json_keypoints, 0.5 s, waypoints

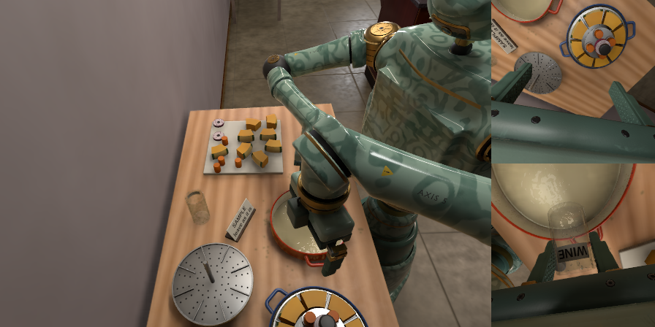R 327 -63 124, 2 3 -100, 88 -48 1, 45. L 496 242 393, 0 0 -100, 0 100 0, 110. Base. Camera 648 454 867, -15 -65 -75, -95 30 -7
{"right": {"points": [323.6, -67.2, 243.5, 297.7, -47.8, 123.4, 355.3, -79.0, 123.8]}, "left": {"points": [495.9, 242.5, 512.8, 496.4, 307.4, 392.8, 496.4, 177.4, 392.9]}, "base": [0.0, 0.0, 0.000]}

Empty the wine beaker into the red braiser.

{"right": {"points": [293.3, -162.9, 241.8, 253.2, -166.7, 125.0, 299.5, -202.6, 125.0]}, "left": {"points": [495.7, 242.4, 513.0, 496.1, 307.4, 393.0, 496.2, 177.4, 393.0]}, "base": [0.1, -0.1, 0.000]}
